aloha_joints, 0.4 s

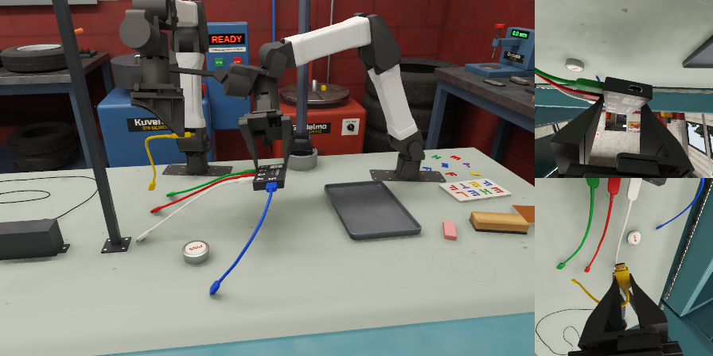R joints 0 -16 99 73 87 66, 326 -250 220, 41 6 -91, 82 41 39, 19. L joints 71 26 77 62 139 61, 298 -65 132, 77 9 -64, -2 99 12, 60. Camera 1056 -8 493, -89 -8 -46, -8 100 -1
[1.231, 0.450, 1.350, 1.074, 2.420, 1.070, 0.79, 0.002, -0.273, 1.724, 1.273, 1.512, 1.148, 0.25]

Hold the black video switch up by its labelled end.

[1.354, 0.633, 1.143, 1.130, 2.612, 1.260, 0.66, 0.078, -0.221, 1.757, 1.177, 1.583, 1.429, 0.12]
